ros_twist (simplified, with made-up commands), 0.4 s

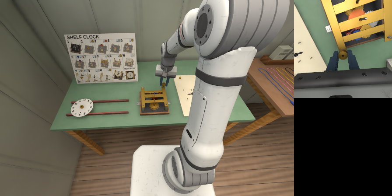R 506 49 102, 0 0 -100, 15 99 0, 23. Camera -2 151 625, 60 0 -80, 0 -100 0

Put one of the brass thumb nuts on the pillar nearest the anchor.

twist: {linear: {x: 0.000, y: 0.000, z: -0.019}, angular: {x: -0.02, y: -0.02, z: 0.01}}
gripper: {position: 0.000}
